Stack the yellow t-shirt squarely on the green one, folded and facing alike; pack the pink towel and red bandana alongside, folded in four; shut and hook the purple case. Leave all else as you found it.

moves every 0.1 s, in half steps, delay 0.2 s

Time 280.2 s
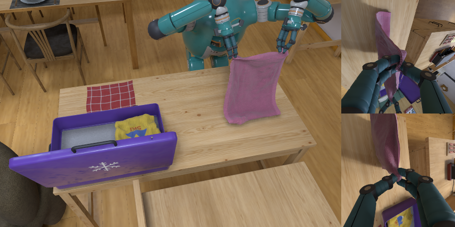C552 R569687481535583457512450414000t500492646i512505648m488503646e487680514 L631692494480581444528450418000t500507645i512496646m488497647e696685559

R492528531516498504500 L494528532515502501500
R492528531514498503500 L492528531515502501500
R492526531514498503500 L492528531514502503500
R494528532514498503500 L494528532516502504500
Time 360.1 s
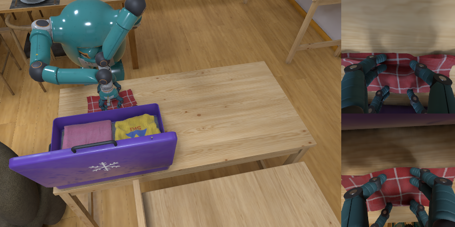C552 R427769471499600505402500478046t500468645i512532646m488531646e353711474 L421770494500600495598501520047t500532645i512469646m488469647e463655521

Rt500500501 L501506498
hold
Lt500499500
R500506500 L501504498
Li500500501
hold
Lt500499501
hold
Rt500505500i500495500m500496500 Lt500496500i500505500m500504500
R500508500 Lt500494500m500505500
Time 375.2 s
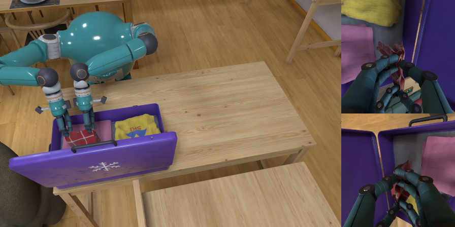C552 R400721397515588455480547586000t500493644i512502645m488502646e323688448 L422722402505588453519453414000t500509646i512493647m488495647e478672476

R498524465486502497500 L498522467486500497500
R499526468486502497500 L499524468486500497500
R501528470486500497500e494510500 L501528468486500497500
R502526471486500497500 L503528469486500497500
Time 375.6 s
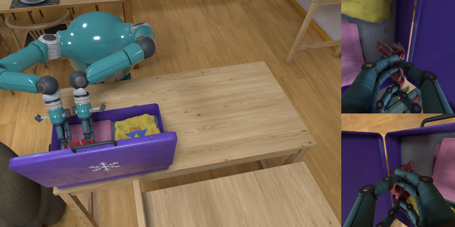C552 R400726389517583447482556581000t500494644i512502645m488502646e322691448 L422727394507583445518445419000t500509646i512493647m488495647e475675474

R502528471486500497500 L504528472486500497500
R504532472486500497500 L504530474488500498500
R506532474486500497500 L506532474488500498500e494514493
R504532478488500498500 L505532476487500499500e497510497
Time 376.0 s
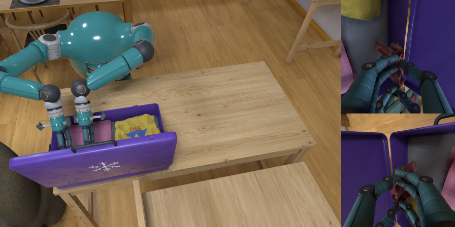C552 R400732383519577439483564575000t500494644i512502645m488502647e321694447 L423733388509577437517437425000t500509646i512493647m488495647e474678473

R504528484490500498500 L504526484488500498500e498512495
R504520491493500497500 L502520490490500498500e500510496
R502510494494500498500 L501512496
hold
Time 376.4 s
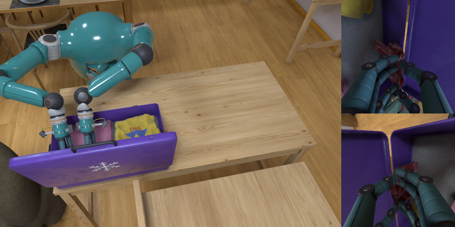C552 R401738378520572433484570570000t500494643i512502645m488502647e321699446 L423739383510571431516430430000t500509646i512493647m488495647e473682471

hold
hold
R500500500
R501500498 L501500496
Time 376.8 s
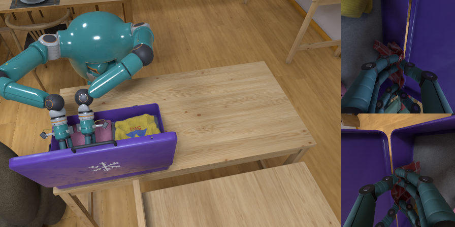C552 R401739378521570432485571569000t500494643i512502645m488502647e321700446 L424740383510571430516429431000t500509646i512493647m488495647e473682471

R500500494 L503498493
R503500486498500499500 L503498486498500499500
R503500480496500499500 L503498480496500499500
R505504476496500499500 L505502476494500498500
R504508478496500499500 L507508477
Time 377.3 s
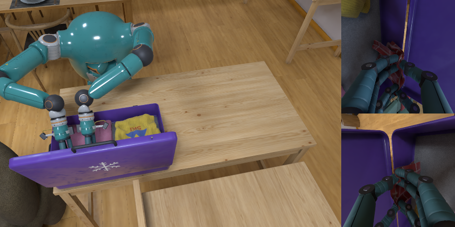C552 R402739376521570432485571568000t500494643i512502645m488502647e321700446 L424740381510570430516429431000t500509646i512493647m488495647e472683471

R503514482 L505516482
R502520490500500500500 L502522490
R500524500502500501500 L501524498502500501500
R499522508502500501500 L499522508
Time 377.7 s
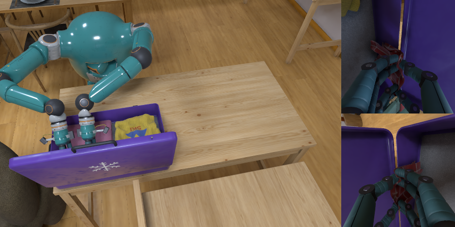C552 R403740372521568430485573567000t500494643i512502645m488502647e323702445 L425742377511568428515427433000t500509646i512493647m488495647e471686470

R497520514504500501500 L496520516504500501500
R495520518 L497518518
R495520519504500500500 L497518520504500501500
R495518519 L497520520504500500500
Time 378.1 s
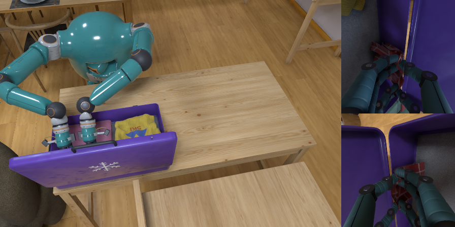C552 R403745373521570431484572568000t500494643i512502645m488502647e323704445 L425746378511570429515428432000t500509646i512493647m488495647e471688469

R495516519504500501500 L495518519504500500500
R495518519506500502500 L495518518504500500500
R495518519508500501500 L497518518507500503500
R495518519510500502500 L497516520509500504500
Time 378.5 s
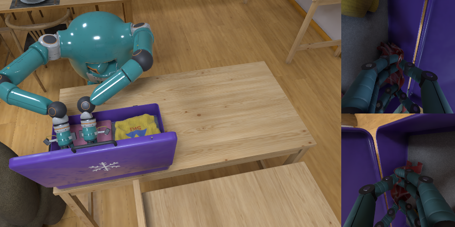C552 R402749377521571433484570570000t500494643i512502645m488502647e321705446 L424750382510572431515430430000t500509646i512493647m488495647e472688469

R497516520510500502500 L495516519510500502500
R497516520510500502500 L495516519510500502500
R495516519510500502500e500496500 L495518519512500502500
R495516519512500502500e500494500 L497516520512500502500e502500501
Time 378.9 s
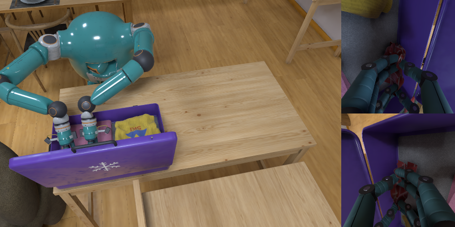C552 R401753382520576438483565574000t500494643i512502645m488502647e320705446 L423754386509576435517435426000t500509646i512493647m488495647e473689469

R497516520512500502500e500496500 L497516520510500502500e500498500
R497514518512500502500 L495512518510500502500
R495520519512500502500 L495520518514500503500
R495518518514500503500 L495520518514500503500
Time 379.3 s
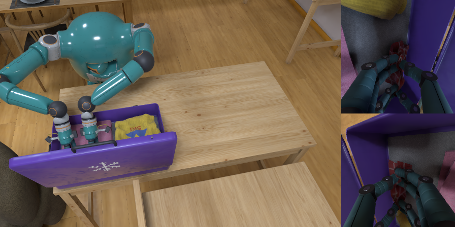C552 R400757386519581444482558579000t500494643i512502645m488502647e320705446 L422757391508581442518441421000t500509646i512493647m488495647e474689469

R495518518516500504500 L497518518516500504500
R497516518516500504500 L497516518516500504500
R497518518516500504500 L497516518516500504500
R495518518518502505500 L495518518516500504500
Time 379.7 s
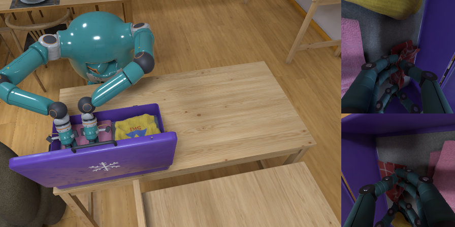C552 R398761390517587453481550585000t500494644i512502645m488502647e320705446 L421762395506587450519450415000t500509646i512493647m488495647e474691468

R495516518516502504500 L496516516516500504500
R497512514512500502500 L498512512512500502500
R497508507508500501500 L498508510508500501500
hold
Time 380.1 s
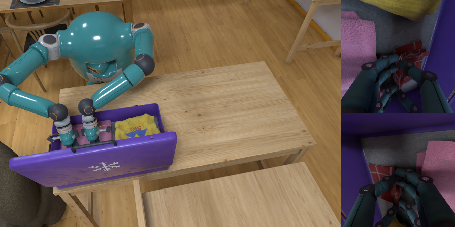C552 R398764394514592463480539590000t500493644i512502645m488502646e321706445 L420765399503592461520461410000t500509646i512493647m488495647e474694468

hold
hold
Rt500526483i500480488m500477486 Lt500469480i500524486m500525485
R500500500502500501500t500513492i500493495m500491493 L501500498502500501500t500483489i500512492m500512492
R501498503504500501500t500491500i500513500m500513499 L500498500504500501500t500505498i500491498m500490498
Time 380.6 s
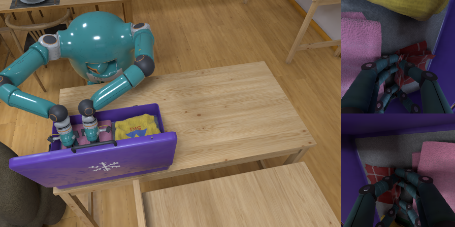C552 R397766395513593466480536591000t500493644i512502645m488502646e322706445 L420766400503593464520464409000t500509646i512493647m488495647e474694468

R501498503506500502500t500478502i500524502m500522500 L500498500506500502500t500519500i500480500m500479500
R499496502506500502500t500475503i500526502m500526501 L499498502506500502500t500522501i500478500m500476500
R499496502506500500500t500483502i500518501m500518501 L499498502506500500500i500484501m500483501
Rt500494500i500507500m500508500 L499496502504500500500t500506500i500494500m500493500
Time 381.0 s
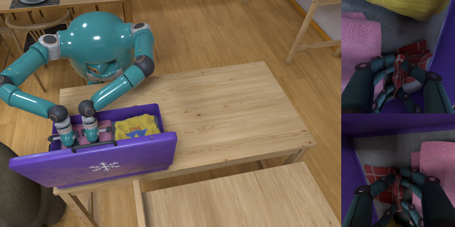C552 R397765396512594469479533592018t500481645i512517646m488516646e322706445 L420766400502594467521467408019t500519645i512482646m488483646e474695468

R499496502504500501500 L499496502504500501500m500499500
R501496503506500502500t500501500 L499496502506500502500
R501496503506500502500 L499496502
R499496502504500501500 L499498504504500501500
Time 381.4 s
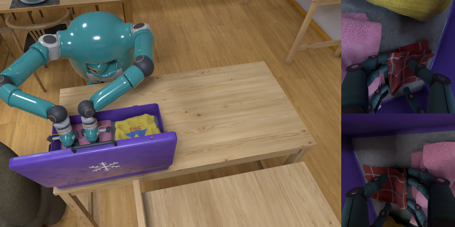C552 R397764396511596473479529593040t500471645i512528646m488528646e323706445 L420765401501595470521471407041t500530645i512472646m488472646e473695467

R499496504504500500500 L499496504504500501500
R500496504504500500500 L501496503504500500500
R499496504504500501500 L499496502504500500500
R499496502504500501500 L499496504504500501500
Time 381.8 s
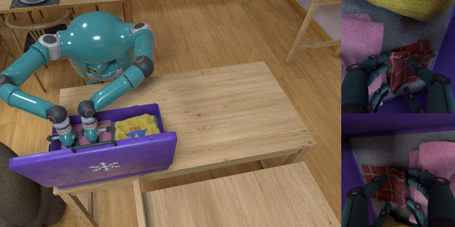C552 R397764397511596476479526594039t500471645i512528646m488528646e324705444 L420765402500596473522474406040t500529645i512472646m488472646e473695467

R499496502504500501500 L499496504504500501500
hold
R501498503 L499498502502500501500
R499500502
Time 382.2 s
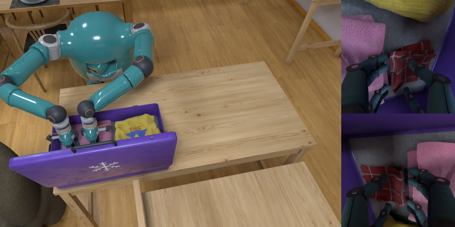C552 R397763397510597479478523595039t500471646i512528646m488528646e325705444 L419764402500597476522477405040t500529645i512472646m488472646e472695467

hold
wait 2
R499490502502500501500 L499490502
R499478502 L499478504
R497464503 L500464506
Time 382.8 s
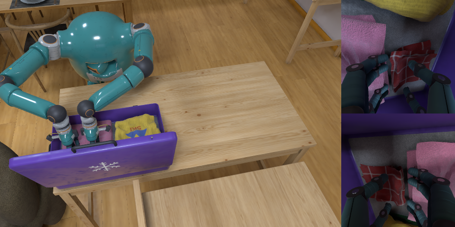C552 R397763398510597479478523595039t500471646i512528646m488528646e325705444 L419764402500597477522477405040t500529645i512472646m488472646e472695467

R495456507501500498500 L501458509
R495452509 L502452511501500498500
R494452511 L503452514
R493454512501502503500 L506454517
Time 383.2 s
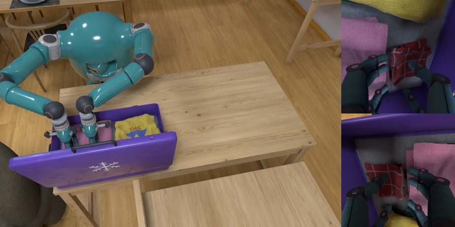C552 R396756399510597480478522595039t500471646i512528646m488528646e324702445 L419757404500597477522477405040t500529645i512472646m488472646e473692468

R494456515e498474506 L510456519
R492458516499500502500e493474508 L514458520501500498500
R492460516e493476508 L515458523
R492462516499500502500 L519460524501498498500
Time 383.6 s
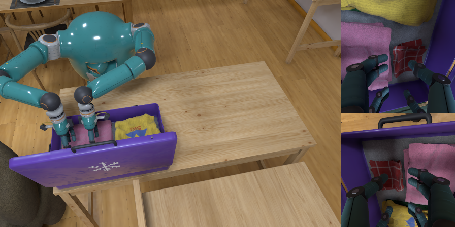C552 R395746401509598480479522595039t500471646i512528646m488528646e323697446 L421747407500597477522477405040t500529645i512472646m488472646e476686470

R492464516 L521462523e521468517
R492466516501500503500 L526466523501500498500
R494468517 L529470524501500496500
R494472517499502502500 L531474525
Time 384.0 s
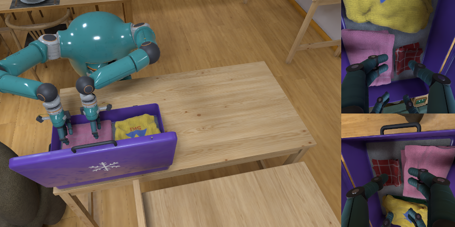C552 R393738405508597479479522595039t500471646i512528646m488528646e321692448 L425738412502597477522477405040t500529645i512472646m488472646e480680473

R494476517 L533474525
R494478517499500502500 L535476526501500498500
R494478515499500504500 L536478524
R496482511 L529482520501500498500
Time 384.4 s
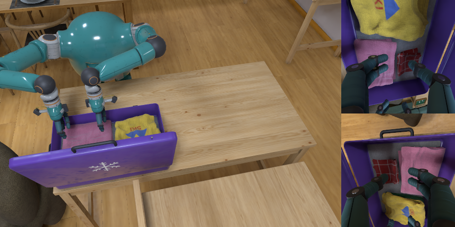C552 R391732408507598479479522595039t500471646i512528646m488528646e320690449 L431732418503597477522477405040t500529645i512472646m488472646e487675477

R499488508 L520488514
R499494504502500501500 L510496508
L504500501
hold
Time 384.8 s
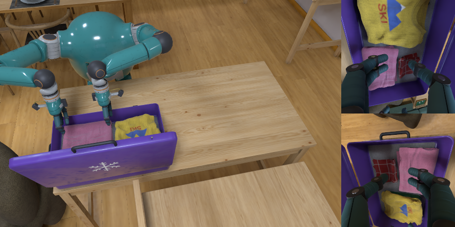C552 R390728411505597478479522595039t500471646i512528646m488528646e319688450 L437728422504597478521477405040t500529645i512472646m488472646e493673481

hold
R500494500496500499500t500504500i500496500m500496500 L497506490503498499500t500497500i500504500m500504500
R500486500490500498500t500505500i500495500 L496512481502496501500t500490500i500509500m500505500
R500478500486500497500m500496500 L494520472502492501500t500494500i500504500
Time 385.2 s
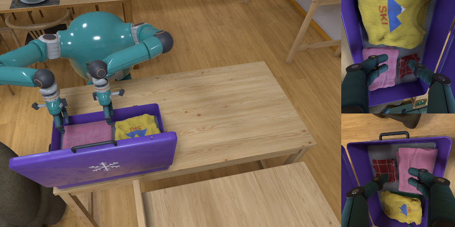C552 R390728411505598479479522595039t500471646i512528646m488528646e320688450 L438728422505597478521477405040t500529645i512472646m488472646e494673481

R503472499482500495500t500504499 L493524463501490503500t500496500i500504500m500505500
R503468497481500495500t500511497i500492498m500492498 L492528460501490503500t500497500i500504500m500505500
R502466494480500497500t500503500i500498500m500498500 L493530461501490503500
R505462493478500496500t500498501i500500501m500500501 L493530463501488503500t500493498i500505499m500505499
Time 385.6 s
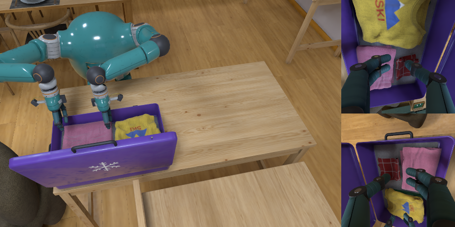C552 R391723411507595470479531593030t500476645i512523646m488524646e318686451 L437732417505598480526479406028t500523645i512478646m488477646e489676478

R507462494478500496500i500503501 L493532463501488503500t500499500i500501500m500502500
R507460492476500495500 L495534464501488503500t500493498i500506499m500506499
R508458490476500495500t500498500 L496536466501490503500t500502502i500499501m500500501
R511456489474500494500 L498534467501490503500t500502501
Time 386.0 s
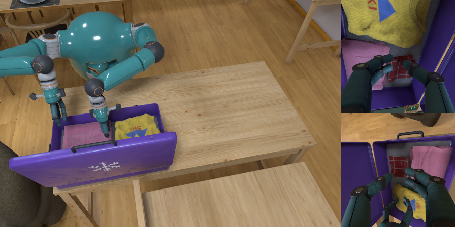C552 R392715409510589455480546587026t500478645i512521647m488522647e316684453 L435739408505598481534481408018t500518644i512482646m488482646e483681473

R512458490472500494500 L497534469501490503500
R517458489472500494500e500486506 L498534471502492501500
R519458488474500494500 L497532473502492501500t500501500m500499500
R521460489474500494500 L498532476501492503500
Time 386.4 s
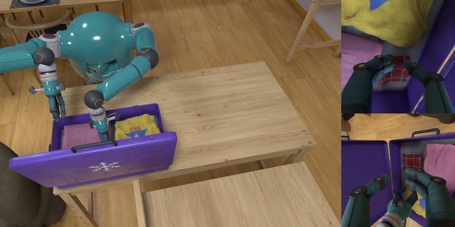C552 R394706407514578439483562576029t500476645i512522647m488522647e315682454 L435746401504599483542483411019t500519645i512482647m488483647e478687470

R520462486474500494500 L500530478501492503500
R521462484474500494500 L500530483504492501500
R523462485472500494500 L499528487504492501500
R523464483472498494500 L498528493
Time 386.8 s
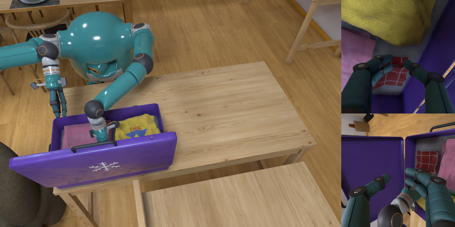C552 R398697404517564425486577563029t500476645i512523647m488522647e317679454 L434753396504599485547485413021t500520645i512482647m488482647e472693468

R523466483472500494500 L501528496
R524466481474500494500 L503524497500498500500
R525466480474500494500 L501524498
R526468478472500494500 L498522499
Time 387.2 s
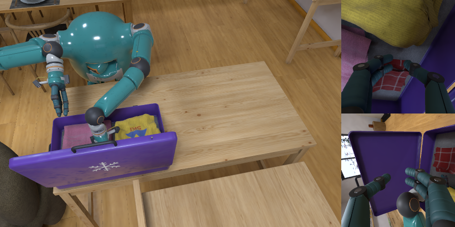C552 R403688400520547414490588546029t500476645i512523647m488522647e320679453 L434759394504599487550487415021t500520645i512482647m488482647e469697467

R526472478472500494500e515500493 L500520500
R522478483476500495500 L500514500
R516484487482500495500 L500510500
R507494492490500498500
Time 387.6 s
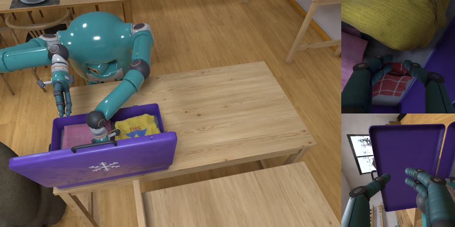C552 R409681396521529407494596528029t500476645i512523647m488522647e323679451 L434764394504599487551487415021t500520645i512482647m488482647e469700466

hold
L500500500
hold
hold
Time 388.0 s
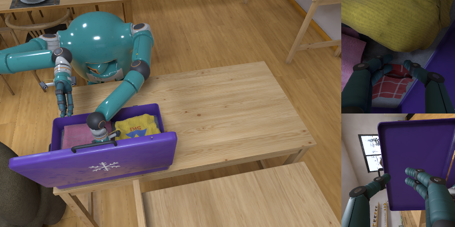C552 R411679394522520405495598520029t500476645i512523647m488522647e325680451 L434765394504599487551487415021t500520645i512482647m488482647e469701466

L503500499
L504500500
L508500501
L509500504
L510500502499500502500
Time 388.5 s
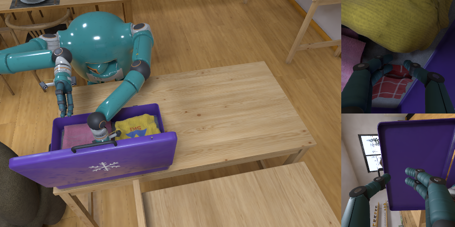C552 R411679394522520405495598520029t500476645i512523647m488522647e325680451 L435765394504599487551487415021t500520645i512482647m488482647e469701466

L510500502
L510500502
L510500502
L510500502
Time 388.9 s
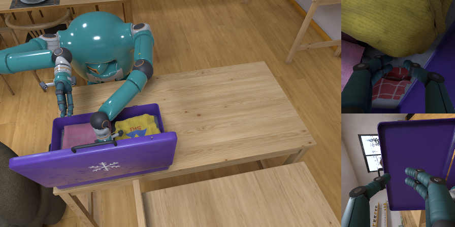C552 R411679394522520405495598520029t500476645i512523647m488522647e325680451 L437765395503599487551487415021t500520645i512482647m488482647e472700466

L509500504498500499500
L509500504
L510500502
L511500500
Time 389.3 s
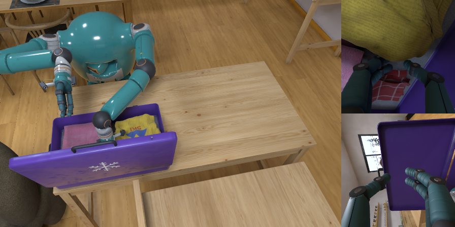C552 R411679394522520405495598520029t500476645i512523647m488522647e325680451 L439765395503599486551486415021t500520645i512482647m488482647e475700467

L508502501
L507500503
L506500502
hold
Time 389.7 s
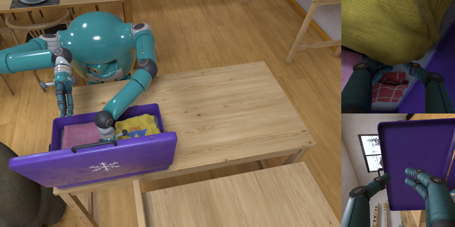C552 R411679394522520405495598520029t500476645i512523647m488522647e325680451 L441765395503599486551486415021t500520645i512482647m488482647e477699467

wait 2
L502498501
L503498499
L504496500
L504496501499502502500
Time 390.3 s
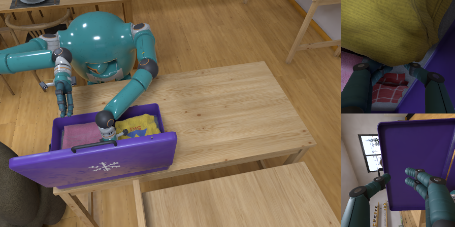C552 R411679394522520405495598520029t500476645i512523647m488522647e325680451 L442765396503599486551486415021t500520645i512482647m488482647e478699467

L506494502
L506496500
L504496500
L504496500
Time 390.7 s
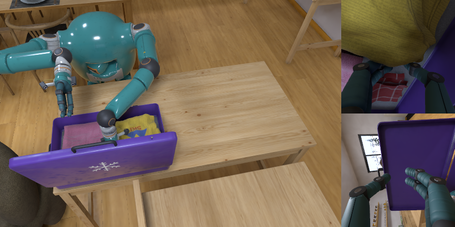C552 R411679394522520405495598520029t500476645i512523647m488522647e325680451 L443764396502599486550486415021t500520645i512482647m488482647e479698468

L504496501502500501500
L504496501
hold
hold
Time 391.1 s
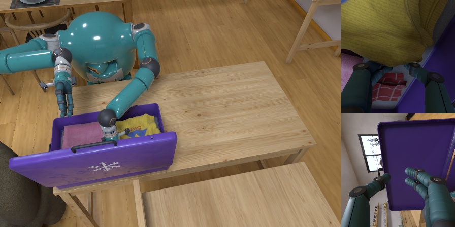C552 R411679394522520405495598520029t500476645i512523647m488522647e325680451 L444763396502599486550487415021t500520645i512482647m488482647e480698468

hold
L489500496
L475498493501500498500
L467484496499502497500
L469468503
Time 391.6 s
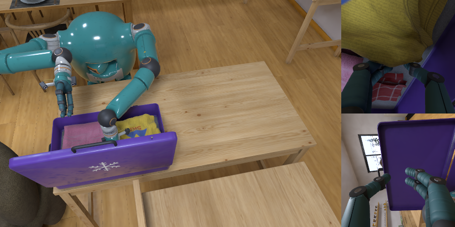C552 R411679394522520405495598520029t500476645i512523647m488522647e325680451 L443763396502599486551487415021t500520645i512482647m488482647e479698468

L480452507499504497500
L489442511499506497500
L495440513498506499500
L500442517498506499500
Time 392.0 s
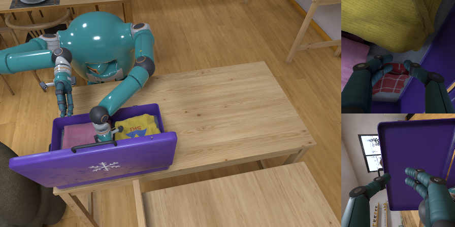C552 R411679394522520405495598520029t500476645i512523647m488522647e325680451 L437757396504599486549486414021t500520645i512482647m488482647e474695467

L510446525499508497500e522456515
L520450531499508497500
L527454536499508497500
L531460537500508500500
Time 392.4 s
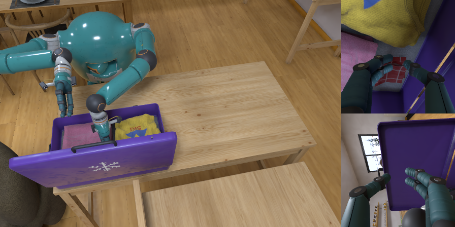C552 R411679394522520405495598520029t500476645i512523647m488522647e325680451 L437745399504599484544484412021t500520645i512482647m488482647e477687470

L533464538500508500500
L534468539501506498500
L536470541501506498500
L537474542501506498500
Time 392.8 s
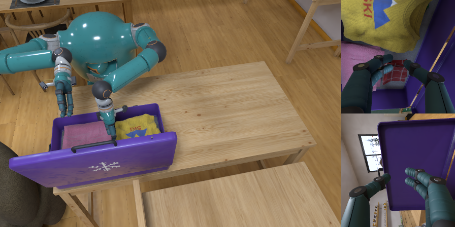C552 R411679394522520405495598520029t500476645i512523647m488522647e325680451 L444736407504598483539483409021t500520645i512482647m488482647e488680475

L541480544501506498500
L541484544503506499500
L541484544
L542486542502504501500
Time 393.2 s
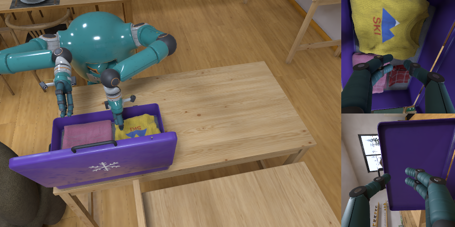C552 R411679394522520405495598520029t500476645i512523647m488522647e325680451 L452730417505598483534482408021t500520645i512482647m488482647e499676482

L544488542502504501500
L546490543503504499500
L546490543503504499500
L544492542503504499500
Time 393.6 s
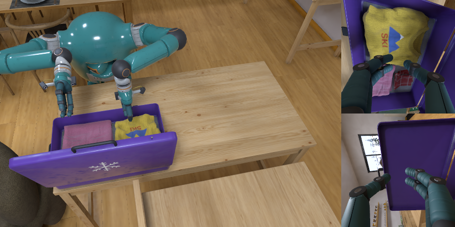C552 R411679394522520405495598520029t500476645i512523647m488522647e325680451 L461727426504599484531483407021t500520645i512482647m488482647e509674490

L544494542503504499500
L546494543503504499500e537496544
L546494543503504499500
L543496544502504501500
